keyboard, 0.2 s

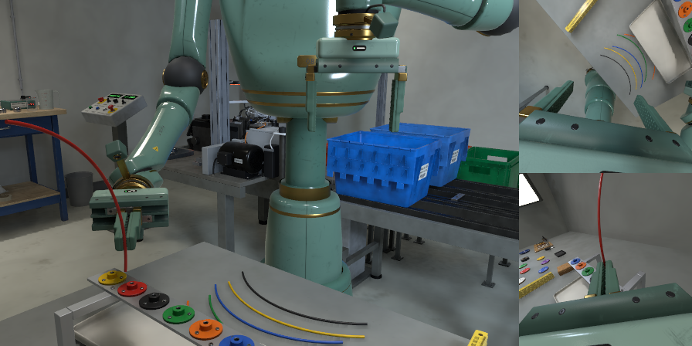R -178 230 566, 18 13 -97, -98 -1 -18, 3. L 138 89 671, 0 100 0, -100 0 4, 110. Camera 404, 0 24 97, 100 0 0

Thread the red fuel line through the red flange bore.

R> x3
